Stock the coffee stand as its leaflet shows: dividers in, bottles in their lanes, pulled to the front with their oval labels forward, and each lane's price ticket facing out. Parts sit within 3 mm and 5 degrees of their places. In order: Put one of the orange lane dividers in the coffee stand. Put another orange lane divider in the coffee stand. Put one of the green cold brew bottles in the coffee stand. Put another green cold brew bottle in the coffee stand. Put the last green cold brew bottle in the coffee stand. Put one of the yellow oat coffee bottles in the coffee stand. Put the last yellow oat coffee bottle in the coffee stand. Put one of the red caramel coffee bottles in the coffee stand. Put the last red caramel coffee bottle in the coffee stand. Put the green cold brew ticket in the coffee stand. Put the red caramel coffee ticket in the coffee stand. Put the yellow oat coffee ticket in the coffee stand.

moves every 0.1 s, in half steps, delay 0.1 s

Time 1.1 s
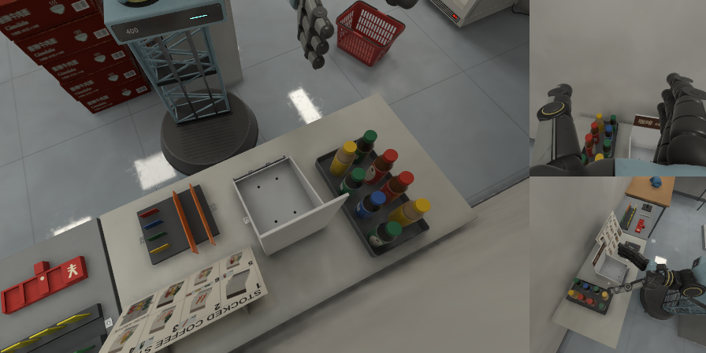C568 R537580353554507416416497445152t500408676i530590678m500590678r470590678e432488446

hold
B505500500
B518500500
B531500500
B536500499
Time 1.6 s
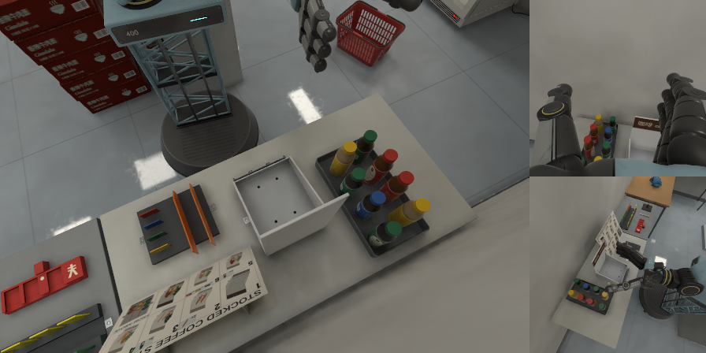C568 R538580349554507416416497445152t500408676i530590678m500590678r470590678e432488443

B530500499
B515500500
hold
hold
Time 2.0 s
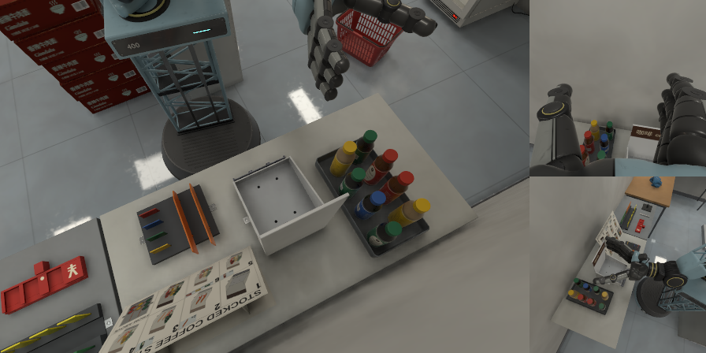C568 R540581338554507416416498445152t500408676i530590678m500590678r470590678e435488431

hold
hold
hold
hold
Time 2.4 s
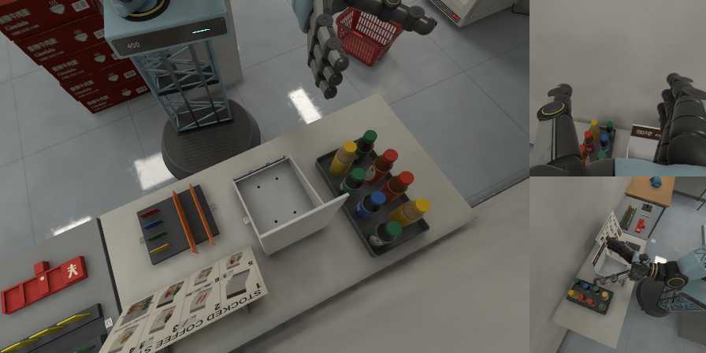C568 R540580338554507416416498445152t500408676i530590678m500590678r470590678e435488431

hold
hold
Ri500505498r500505498
Ri500516492r500516492
Ri500522488r500522488
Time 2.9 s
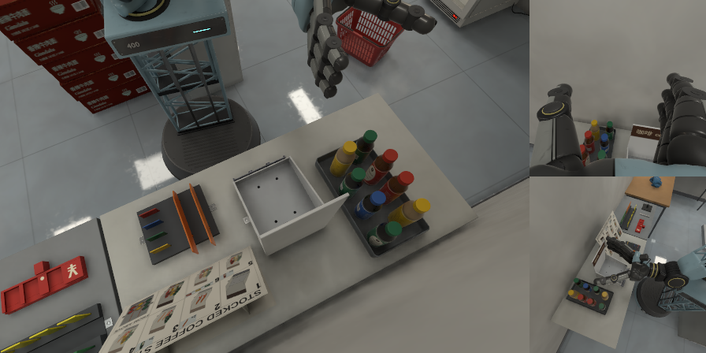C568 R540580338554507416416498445152t500408676i530591678m500590678r470591678e435488431

Ri500523486r500523486
Ri500516489r500516489
Ri500513490r500513490
Ri500509493r500509493
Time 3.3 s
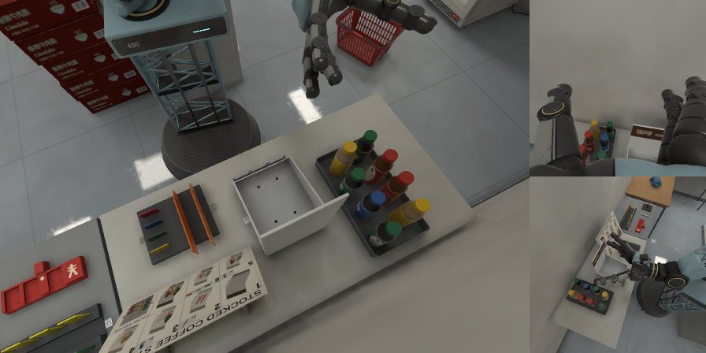C568 R540580338554507416416498445152t500407676i530616664m500590678r470616664e435488431

hold
R497500500t500502500m500499500
R490510498504502502500t500505500m500495500
R478522493507502505500t500508500m500492500
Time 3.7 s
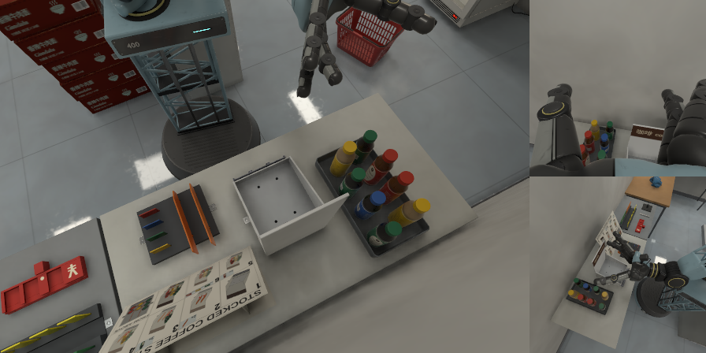C568 R540580338554507416416498445152t500408676i530625657m500590678r470625657e435488431

R460540487513504510500t500510500m500490500
R444558484519506513500t500510500m500490500
R435570482521508516500t500509499m500490499
R428578478523508517500t500507499m500490499
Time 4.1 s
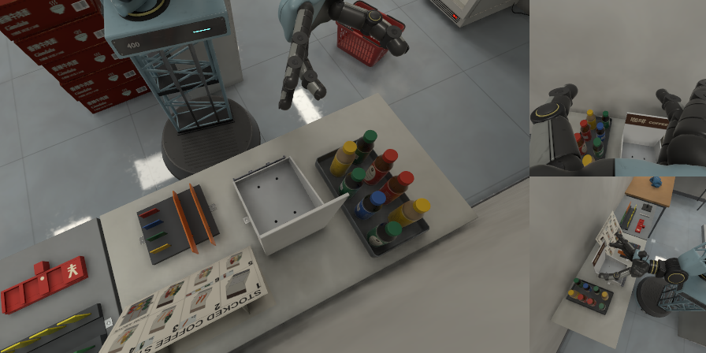C568 R532589336551518416415497448136t500419676i530625657m500578679r470625657e433488431

R427580476526508518500t500506500m500490500
R427578476524508516500t500506500m500490500
R425580477524508516500t500507500m500489500
R425580474523508515500t500508500m500489500
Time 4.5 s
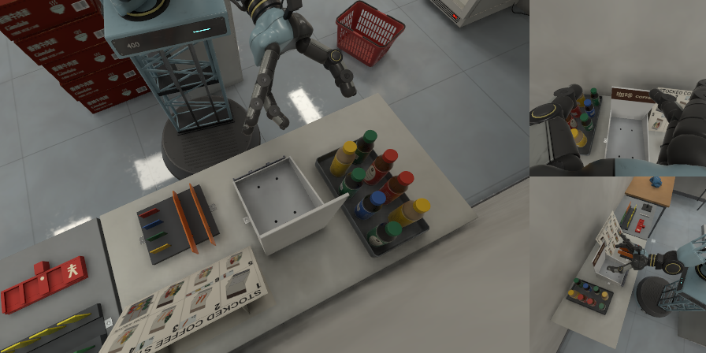C568 R516607331543538418412496452116t500426676i530625657m500566678r470625657e431487429

R427580476520508514500t500509500m500489500
R425580477520508514500t500509500m500488500
R425580477520508511500t500509500m500488500
R425580477518506511500t500509500m500488500
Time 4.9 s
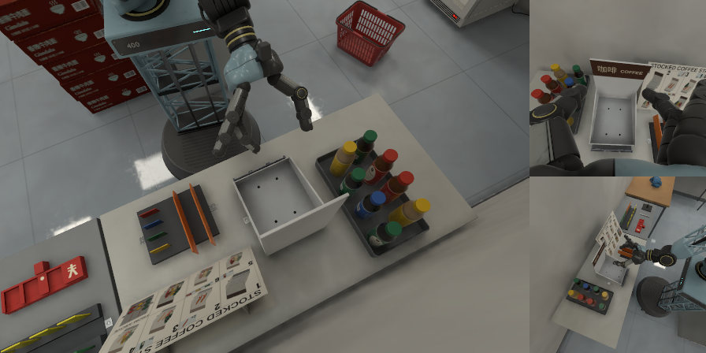C568 R500625327533555423410494457093t500436676i530625657m500552678r470625657e433489423

R424582476516506510500t500509500m500488500
R425582474515504508500t500509500m500488500
R425582474514504507500t500509500m500488500
R425582477512504508500t500509500m500488500
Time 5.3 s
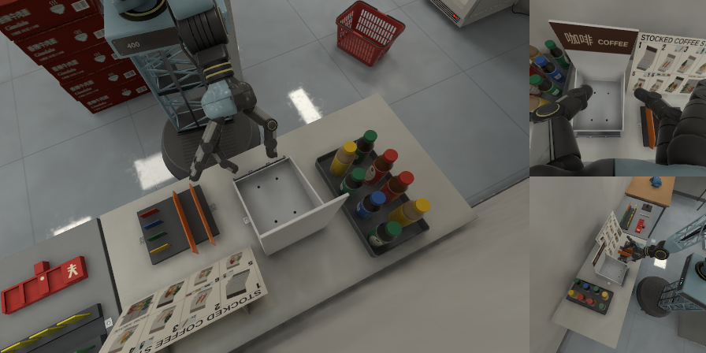C568 R483643322526566429409493459069t500445676i530625657m500538678r470625657e436493411

R425580477511504506500t500510500m500490500e510534426
R425580477510504505500t500512500m500495500
R425582477508504503500t500512500m500496500
R422582477507504505500t500512500m500498500
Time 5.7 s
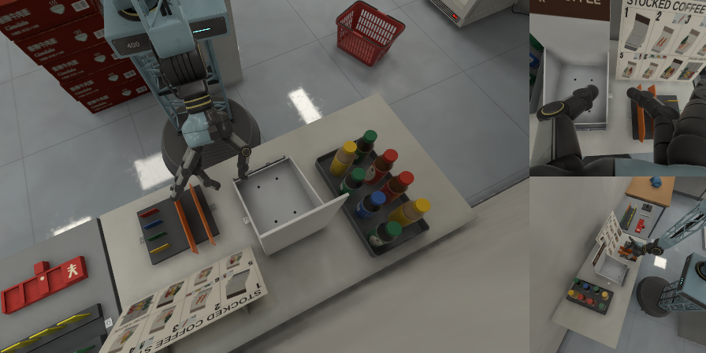C568 R467661317521573435408492461046t500456676i530625657m500525678r470625657e437501394

R425582477505502503500t500512499
R426582479504502502500t500502499m500497499
R431580481504502502500t500507498i500497502m500488497r500497502
R442572484t500503500i500499500m500501500r500499500
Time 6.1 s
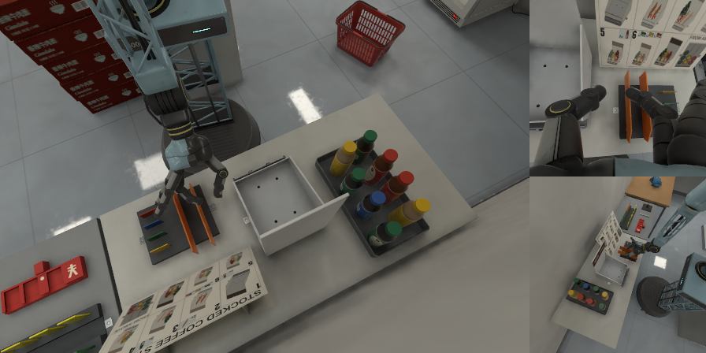C568 R450679312519576437408492463032t500468676i530625657m500523678r470625657e433513373

R462554490501500502500t500504500m500503501
R482534494t500503501i500502498r500502498
R494518500t500503500i500501500m500496499r500501500
R498508501t500509497i500497503m500485494r500497503
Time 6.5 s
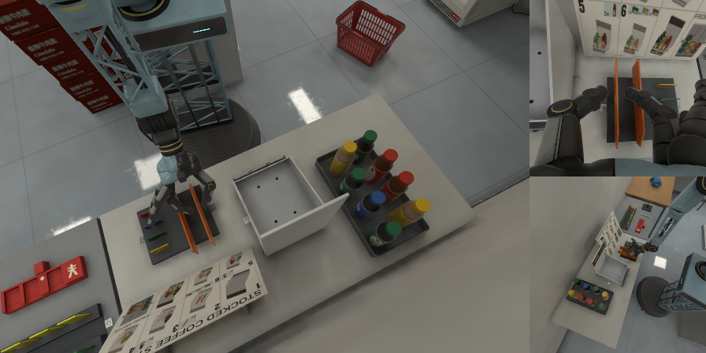C568 R441692309518577439408491462028t500472676i530624657m500523678r470624657e429523360

R498504501t500502500i500500501m500502500r500500501e508502501
hold
R500500500
hold
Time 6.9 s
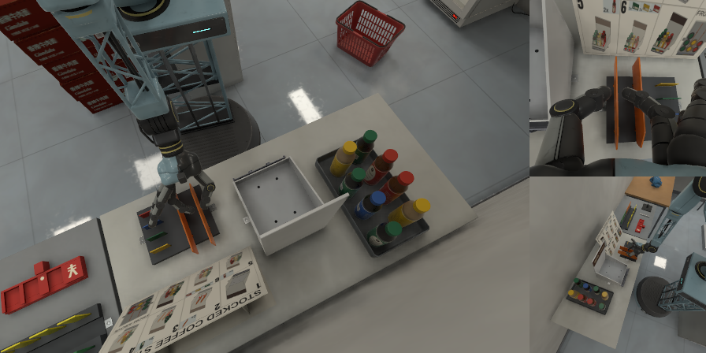C568 R441693310518577439408491463021t500476675i530623658m500520677r470623658e430524360

hold
hold
R497514503502502499500
R493532504
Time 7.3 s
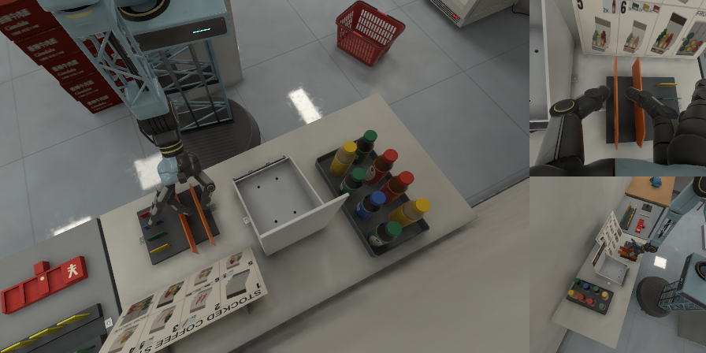C568 R441693310518577439408491463026t500475676i530624657m500524678r470624657e430524360

R490550503
R490558503
R494552502
R498536501
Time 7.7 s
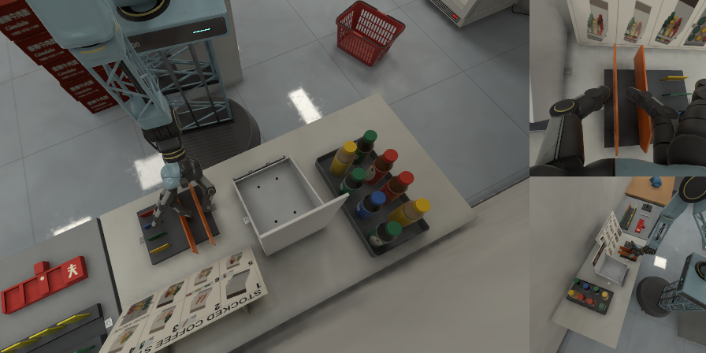C568 R439704310517577439407492463026t500475676i530624657m500524678r470624657e430534352

R500518503
hold
R500500500
hold
Rt500501500m500499500
Rt500505500m500496500
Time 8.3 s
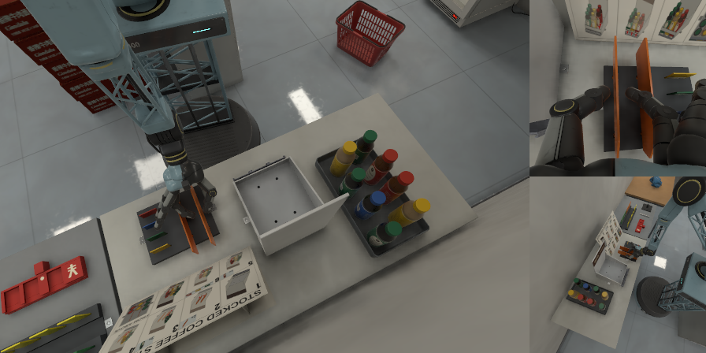C568 R439708311518577439407492463026t500475676i530624657m500524678r470624657e431539348

hold
Rm500496500
Rt500504500m500496500
Rt500504500m500496500
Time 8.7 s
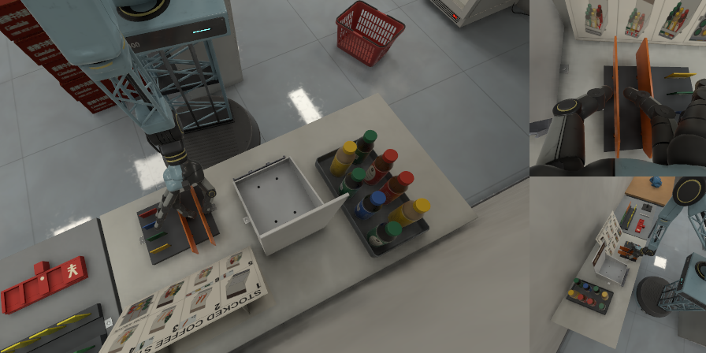C568 R439708311518577439407492463017t500479676i530624657m500520678r470624657e431539348

Rt500504500m500496500
Rt500504500m500496500
Rt500504500m500496500
Rt500504500m500496500
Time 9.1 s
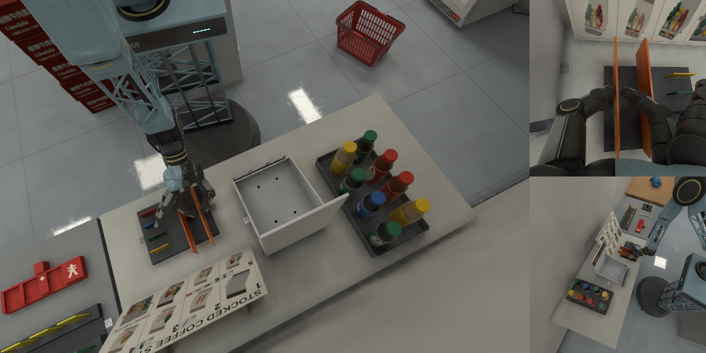C568 R439708311518577439407492463008t500484676i530624657m500515678r470624657e431539348

Rt500504500m500496500
Rt500504500m500496500
Rt500502500m500495500
Rt500506497i500498502m500490495r500498502
Rt500513493i500493506m500479489r500493506
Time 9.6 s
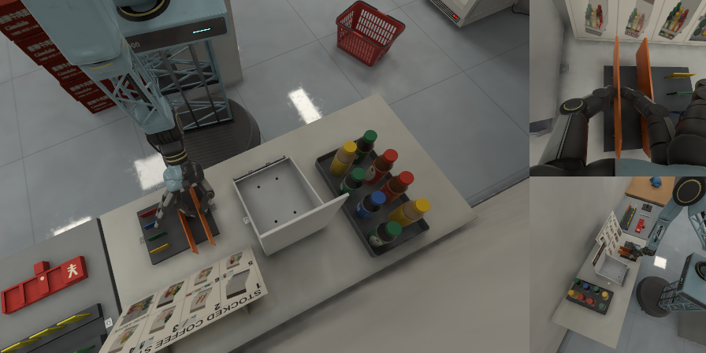C568 R439708311518577439407492463001t500487676i530624657m500511678r470624657e431539348

Rt500520490m500471483
R500498500i500492506r500492506
R500482500i500492506r500492506
R500462500501500502500i500492506r500492506e502460530
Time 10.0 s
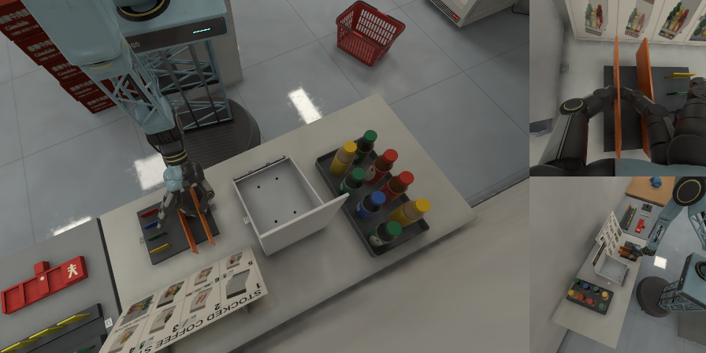C568 R439708310518577439407492463000t500489675i530617663m500509677r470617663e431539348

R498434501i500492505r500492505e496432551
R500412500i500492505r500492505e486414570
R507398499i500492505r500492505
R518400503i500492505r500492505
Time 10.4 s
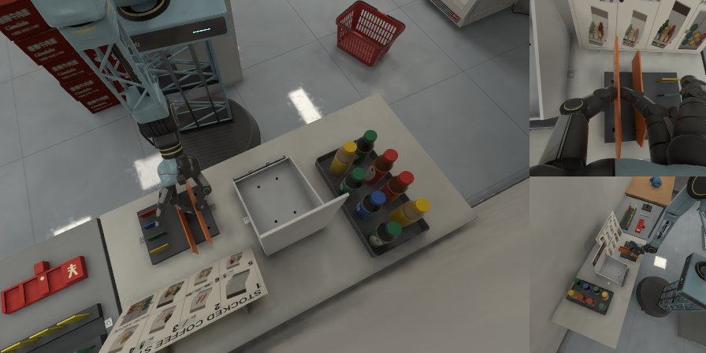C568 R439694310517578439407492463000t500489675i530607670m500509677r470607670e429525359

R542418506
R566442509
R593466513e532476544
R614480516e524490522
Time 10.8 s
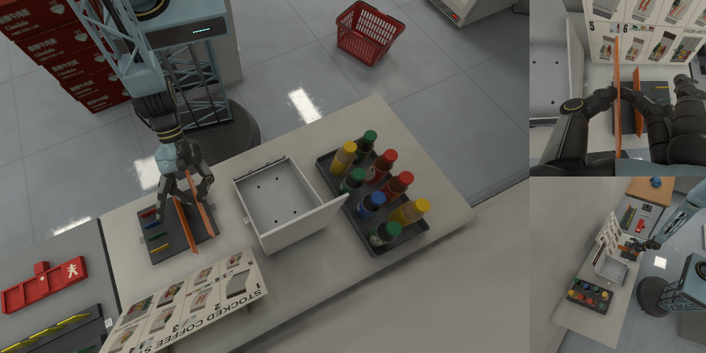C568 R448677312517578439407492463000t500489675i530600675m500509677r470600675e431510376

R622488516e522500507
R628490520e521508497
R626492521e535510501
R622492519
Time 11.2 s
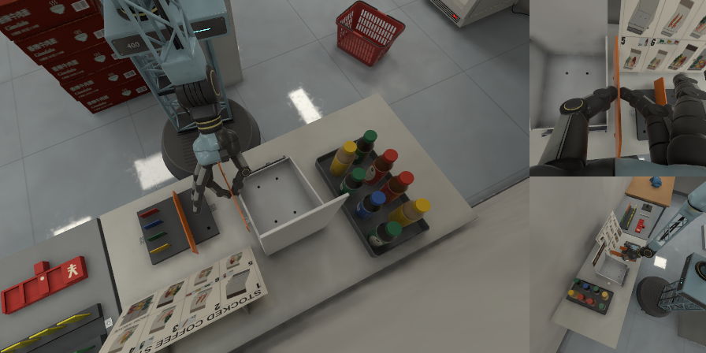C568 R474673315517578439407491464000t500489675i530599675m500509677r470599675e436509379

R619496519
R613502519
R588522514
R564542511
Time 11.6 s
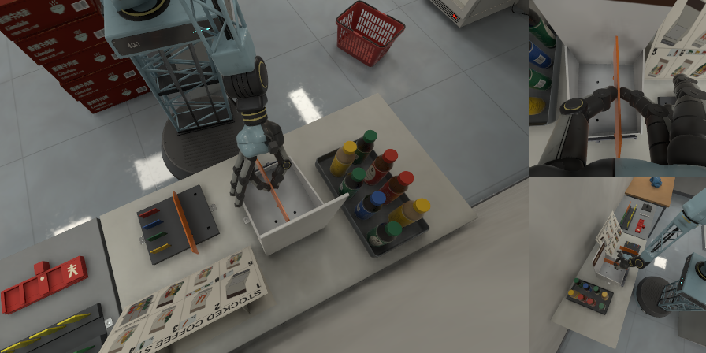C568 R500673319517578439407491464000t500489675i530599675m500509677r470599675e451512383

R539564506
R521578503
R507568502
R500544500
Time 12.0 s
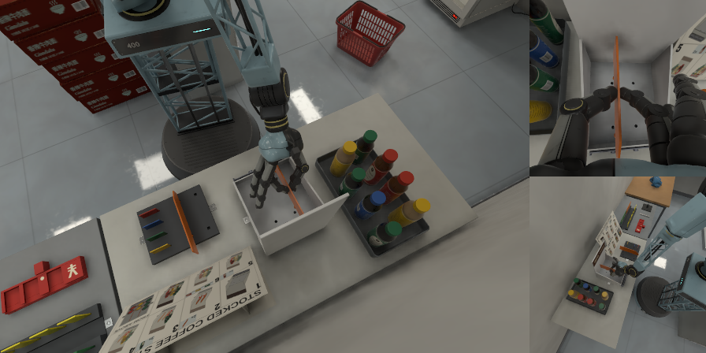C568 R510686321516578439407491463000t500489675i530599675m500509677r470599675e462523377

R498520501
R498508501
hold
hold
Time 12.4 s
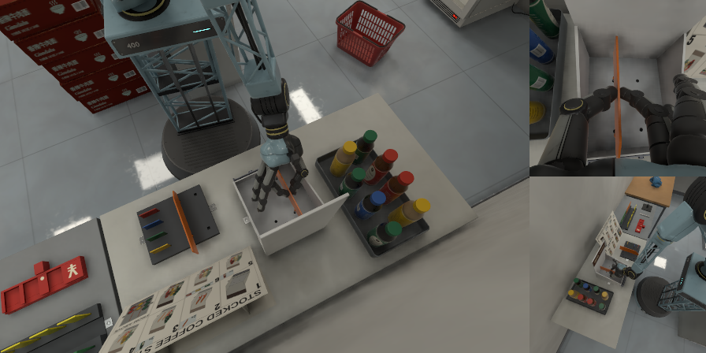C568 R510692321517577439407491463000t500489675i530599675m500509677r470599675e464529372

R500500500
hold
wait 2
R500512500498500501500
R501524502
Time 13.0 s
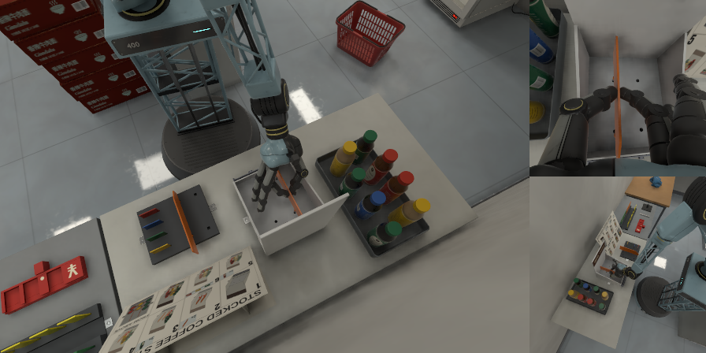C568 R510693321517577439407491463000t500489675i530599675m500509677r470599675e464529372

R503528500498500501500
R502524499498500501500
R500522500
R500518500
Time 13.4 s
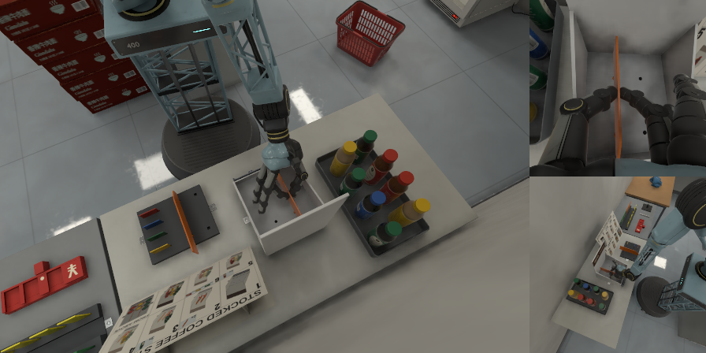C568 R510699321516577438408490463000t500489675i530599675m500509677r470599675e467534369

R498510501
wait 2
Rt500514493m500478489
Rt500505498m500492497
Rt500499500m500500501
Rm500501500
Rt500499500
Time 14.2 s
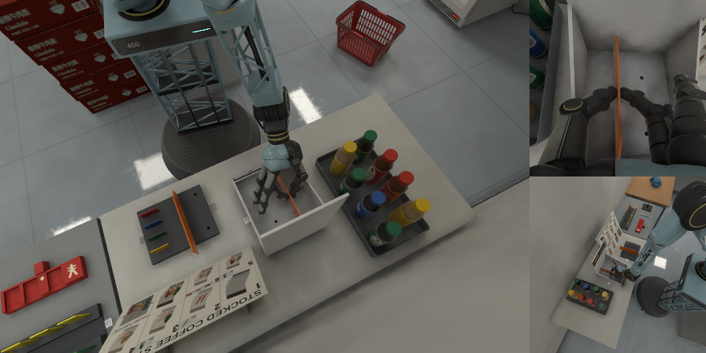C568 R510700321516577438408490463000t500488675i530599675m500511678r470599675e468536368

Rt500499500m500500499
Rt500497500m500502499
Rt500492500i500508495m500507500r500508495
Rt500489500i500514491m500510500r500514491
Rt500492501i500519487m500507501r500519487
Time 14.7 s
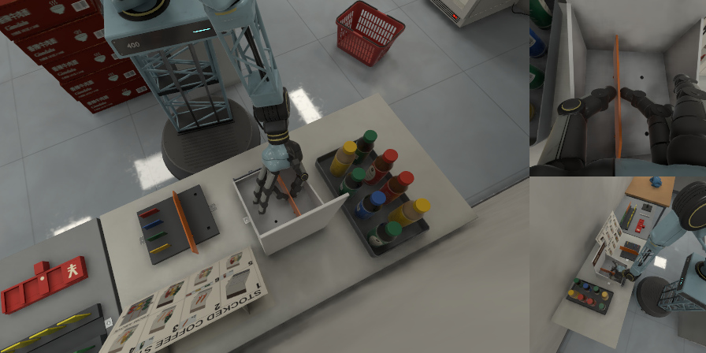C568 R510700321516577438408490463006t500484675i530601674m500514677r470601674e468536368

Ri500515489r500515489
Ri500512491r500512491
Ri500507494r500507494
hold
